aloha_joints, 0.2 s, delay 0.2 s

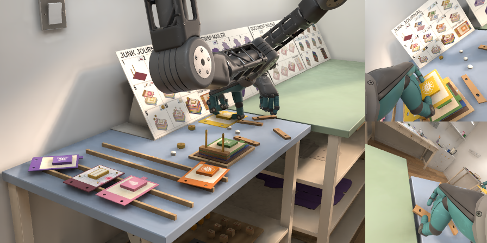R joints 23 54 -65 71 86 -81 -151, 286 -417 16, 0 1 -100, -94 35 0, 17, tips 17 25 106, 17 69 108, 6 44 74, -10 40 66. L joints -18 7 -73 102 -53 -89 89, 153 -67 103, 1 0 -100, -96 -27 -1, 25, tips 17 -19 106, 17 -74 108, 6 -45 63, -10 -43 56. Torso joints 648. Base. Camera -704 787 496, 74 -60 -32, -63 -78 0
[-0.314, 0.117, -1.271, 1.773, -0.918, -1.546, 1.548, 0.26, 0.017, -0.019, 0.106, 0.017, -0.074, 0.108, 0.006, -0.045, 0.063, -0.010, -0.043, 0.056, 0.404, 0.943, -1.126, 1.238, 1.495, -1.407, -2.643, 0.18, 0.017, 0.025, 0.106, 0.017, 0.069, 0.108, 0.006, 0.044, 0.074, -0.010, 0.040, 0.066, 0.648, 0.000, 0.000, 0.000]

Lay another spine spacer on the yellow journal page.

[-0.317, 0.105, -1.269, 1.743, -0.922, -1.539, 1.571, 0.10, 0.017, -0.024, 0.106, 0.017, -0.070, 0.106, 0.006, -0.045, 0.063, -0.010, -0.043, 0.056, 0.403, 0.944, -1.126, 1.241, 1.494, -1.405, -2.639, 0.17, 0.017, 0.024, 0.107, 0.017, 0.070, 0.108, 0.006, 0.044, 0.074, -0.010, 0.040, 0.066, 0.648, 0.000, 0.000, 0.000]
